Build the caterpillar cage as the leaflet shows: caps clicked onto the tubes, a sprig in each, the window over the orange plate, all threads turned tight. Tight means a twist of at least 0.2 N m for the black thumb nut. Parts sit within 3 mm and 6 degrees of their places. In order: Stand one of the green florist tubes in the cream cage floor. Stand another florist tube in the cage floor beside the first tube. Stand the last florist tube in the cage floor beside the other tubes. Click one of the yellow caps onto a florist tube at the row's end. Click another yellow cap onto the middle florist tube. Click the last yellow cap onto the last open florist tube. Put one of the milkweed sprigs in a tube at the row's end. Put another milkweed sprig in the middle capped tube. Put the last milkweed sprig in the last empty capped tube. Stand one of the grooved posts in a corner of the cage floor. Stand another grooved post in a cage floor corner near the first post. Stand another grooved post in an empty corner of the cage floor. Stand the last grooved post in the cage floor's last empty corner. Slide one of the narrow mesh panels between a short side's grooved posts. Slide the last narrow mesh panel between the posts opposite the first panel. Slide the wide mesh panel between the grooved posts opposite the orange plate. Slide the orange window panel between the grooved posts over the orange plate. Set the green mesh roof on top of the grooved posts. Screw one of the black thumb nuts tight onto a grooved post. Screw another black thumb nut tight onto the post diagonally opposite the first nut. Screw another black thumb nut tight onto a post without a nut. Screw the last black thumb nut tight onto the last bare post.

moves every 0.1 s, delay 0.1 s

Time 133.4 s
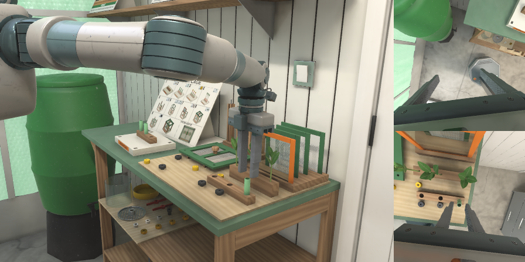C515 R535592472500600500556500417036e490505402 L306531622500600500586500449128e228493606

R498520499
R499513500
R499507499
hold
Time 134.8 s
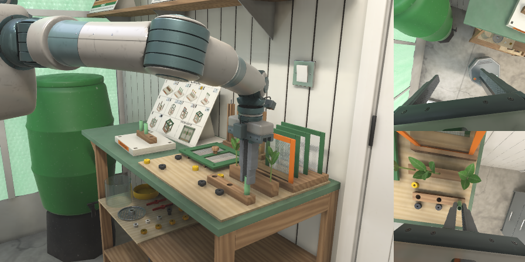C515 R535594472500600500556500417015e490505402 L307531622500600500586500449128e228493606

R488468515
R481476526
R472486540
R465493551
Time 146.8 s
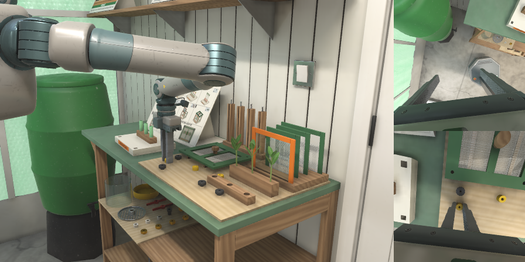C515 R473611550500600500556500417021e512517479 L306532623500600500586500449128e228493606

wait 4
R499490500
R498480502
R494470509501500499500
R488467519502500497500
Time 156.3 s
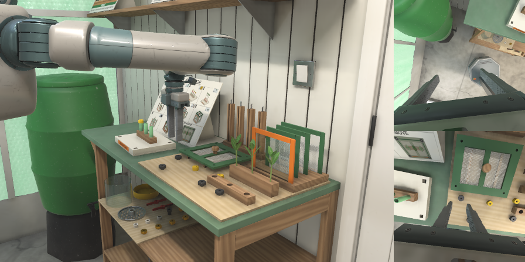C515 R483593553500600500556500417043e513512473 L306532623500600500586500449128e228493606

R540515443
R535514450e497496446
R528514459 Le502497501
R520517471
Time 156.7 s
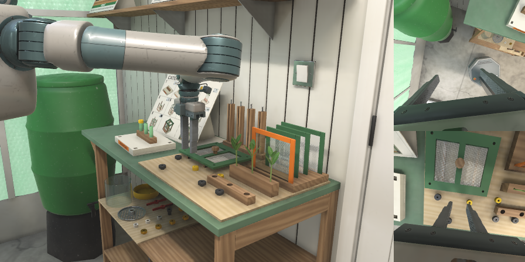C515 R495598536500600500556500417043e512511454 L306532622500600500586500449128e228494606

R513518481
R507514488
hold
hold
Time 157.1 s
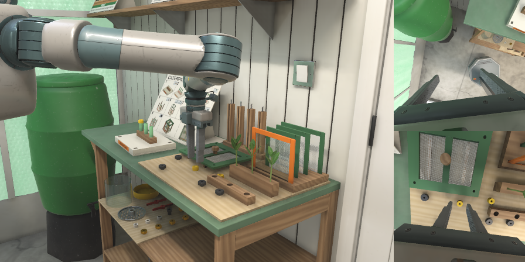C515 R499603531500600500556500417043e511512450 L306532623500600500586500449128e228493606

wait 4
R499500500
hold
hold
R499499500
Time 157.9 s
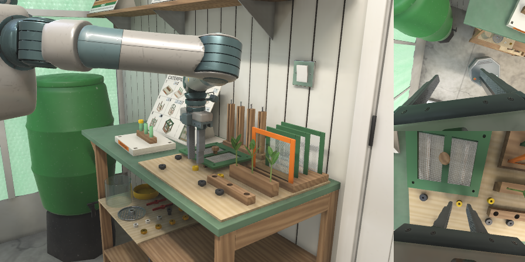C515 R498603531500600500556500417043e511512450 L306532623500600500586500449128e228493606

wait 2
R499507499
R499515499
R499522499
R500522499
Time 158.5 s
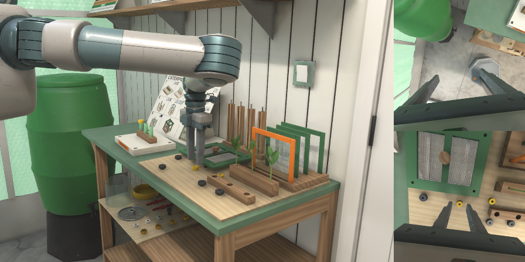C515 R498606531500600500556500417043e511513451 L306532623500600500586500449128e228493606

R500516499
hold
hold
R499499499500500500460
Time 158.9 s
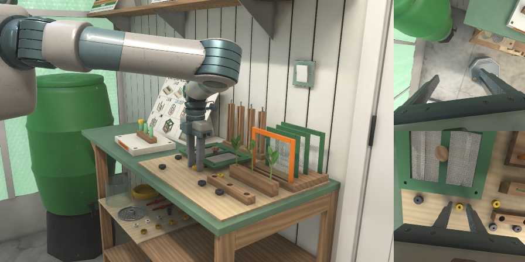C515 R498611531500600500556500417043e511515452 L306532623500600500586500449128e228493606

R499499499500500500460
R500499499500500500460
R500499499500500500490
R500499499500500500490
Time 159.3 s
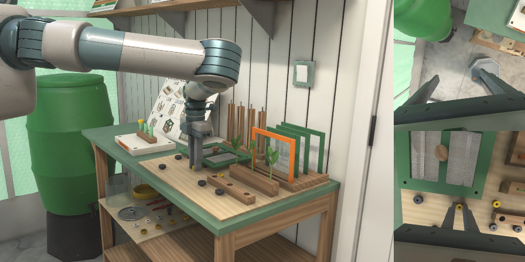C515 R498611531500600500556500417021e511515452 L306532623500600500586500449128e228493606

R500499499500500500490
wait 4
R498489500
R497479503501500499500
R491471510502500498500
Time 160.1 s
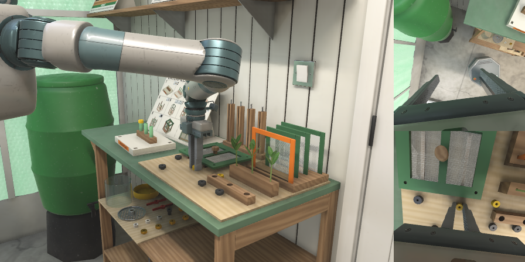C515 R498608531500600500556500417021e511514452 L306532623500600500586500449128e228493606

R484470520502500497500
R474473533503500495500
R466477546504500494500
R460480553505500493500
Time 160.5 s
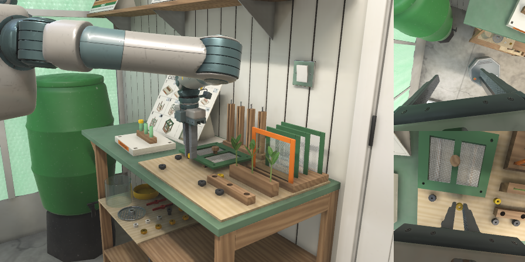C515 R492600540505600503556500417021e512513459 L306531622500600500586500449128e228493606

R458479556506500492500e501500565
R457478556506500492500
R457477556507500491500
R457477556506500492500
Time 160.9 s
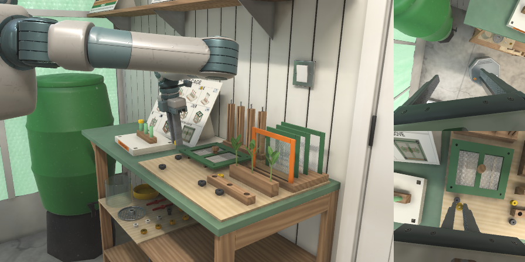C515 R478593559514599509555500417021e512513480 L306532623500600500586500449128e228493606

R457478557506500492500
R458480557506500492500
R457482557506500492500
R458483558506500492500e470494576
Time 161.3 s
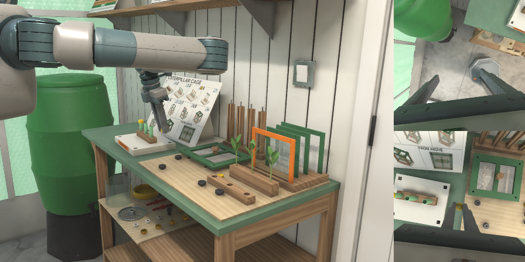C515 R464587577523596515555500417021e506513505 L306532623500600500586500449128e228493606

R457484558506499492500
R460486556506499492500
R463489552505499493500
R470494543504500494500
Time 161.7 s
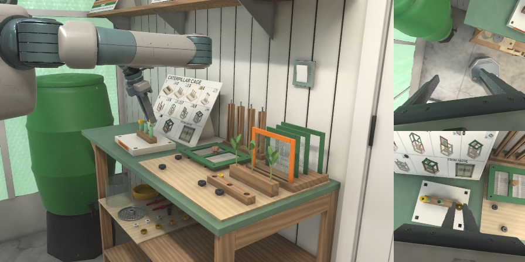C515 R451582596531593521556500417021e495511527 L306532623500600500586500449128e228493606

R477500534503500496500
R485508522503500497500
R491513514
R496512507
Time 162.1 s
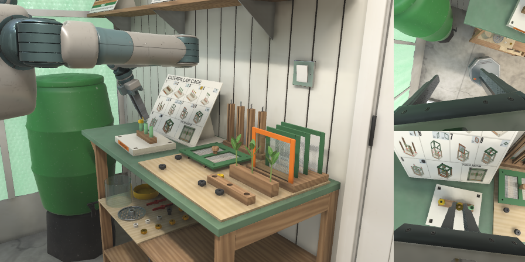C515 R445584605535591523556500417021e488512537 L306532623500600500586500449128e228493606

hold
hold
hold
R500499498
hold
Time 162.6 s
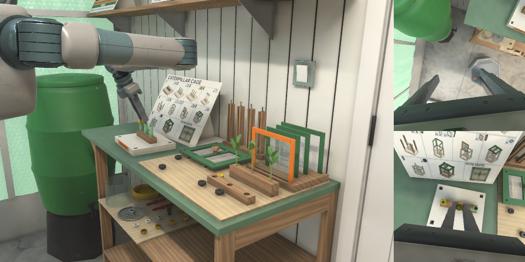C515 R444586607535591524556500417021e487513538 L306532623500600500586500449128e228493606

hold
hold
R501499498
R501499497
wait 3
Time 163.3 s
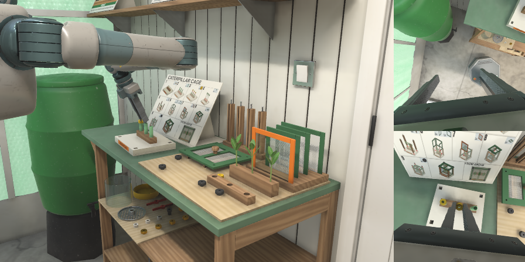C515 R444586606535591524556500417021e487513538 L306532623500600500586500449128e228493606

R500499499
hold
R500500499
R500503499
R500505499
R500506499
R501505499
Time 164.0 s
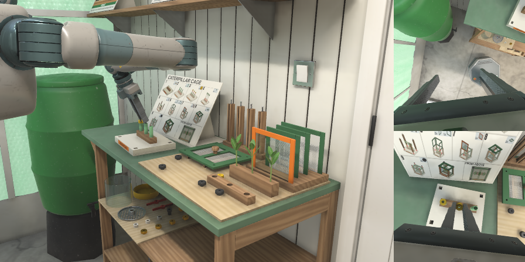C515 R444587606535591524556500417021e487514538 L306532623500600500586500449128e228493606

R503503500
R505501501
R505500501496500505500
R503501501492500512500
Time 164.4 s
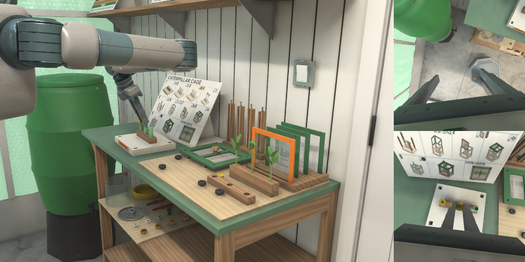C515 R445588607535591524556500417021e487515537 L306532623500600500586500449128e228493606

R502501500488500518500
R500502499487500521500
R499502499487500522500
R498502498487500522500
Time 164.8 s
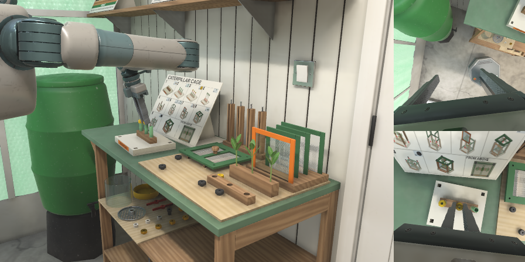C515 R446589607518598511556499417021e489516535 L306532623500600500586500449128e228493606

R498501498490500517500
hold
hold
hold
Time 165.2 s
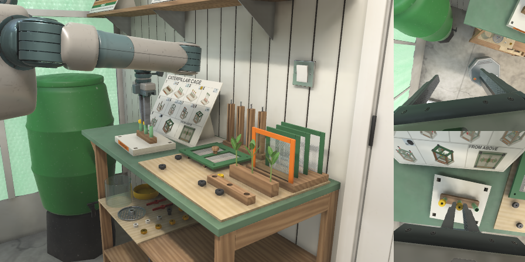C515 R445590607500600500556500417021e490517534 L306532623500600500586500449128e228493606

hold
hold
R501502499
R501504499
R500508499
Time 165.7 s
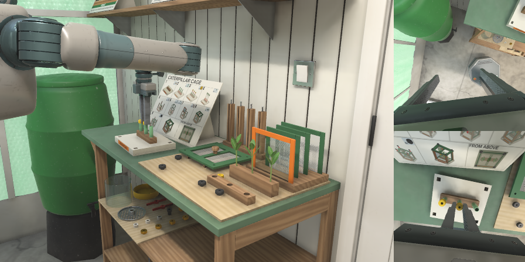C515 R445590607500600500556500417021e490518534 L306532623500600500586500449128e228493606

R500509498
R500509498
R501510498
hold
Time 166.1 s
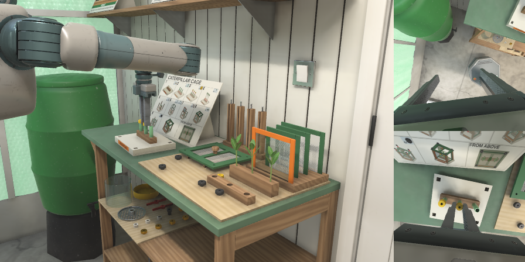C515 R445591607500600501556501417021e489518534 L306532622500600500586500449128e228493606

R501508499
R500503498
R500499498
R500498498
